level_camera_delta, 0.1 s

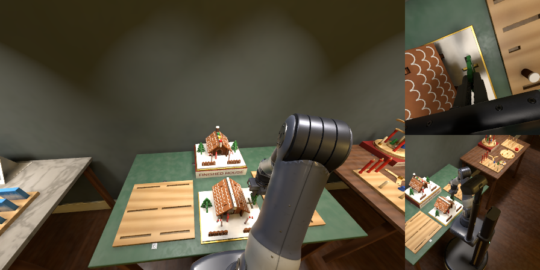R 280 668 395, 0 100 8, 100 0 2, 8. Base. Camera 782, 0 59 81, 100 0 0

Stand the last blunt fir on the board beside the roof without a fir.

R493512496500494501499 B500500500
